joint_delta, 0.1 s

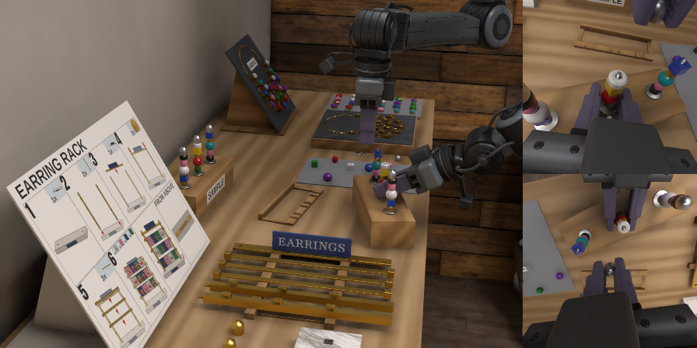R joints -4 -3 -41 102 -28 -101 -104, 283 46 168, 1 0 -100, 13 99 0, 15. L joints -44 1 -19 95 4 7 -11, 247 77 75, 83 -26 -50, -30 -95 0, 26. Torso joints 700. Base. Camera 364 1515 655, 8 -93 -36, -100 -9 1

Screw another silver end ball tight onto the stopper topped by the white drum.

R501501446492510502471485 L500500500501500499500474
